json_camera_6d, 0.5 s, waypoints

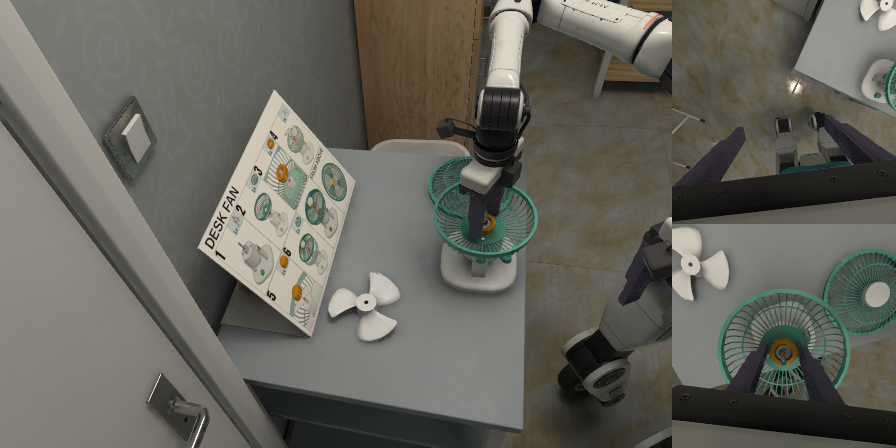R 276 -8 993, 12 63 76, 63 -65 44, 53. L 386 136 612, 12 63 76, -33 -70 63, 128. Base. Camera 926, -12 -64 -76
{"right": {"position": [0.276, -0.008, 0.993], "rotation": [-0.770, -0.424, 0.476, 0.626, -0.646, 0.437], "gripper": 0.053}, "left": {"position": [0.386, 0.136, 0.612], "rotation": [-0.936, 0.329, -0.125, -0.330, -0.700, 0.634], "gripper": 0.128}, "base": [0.000, 0.000, 0.000]}

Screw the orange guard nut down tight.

{"right": {"position": [0.276, -0.008, 0.992], "rotation": [-0.927, 0.347, -0.141, -0.354, -0.692, 0.629], "gripper": 0.053}, "left": {"position": [0.386, 0.136, 0.612], "rotation": [-0.936, 0.329, -0.125, -0.330, -0.700, 0.634], "gripper": 0.128}, "base": [0.000, 0.000, 0.000]}
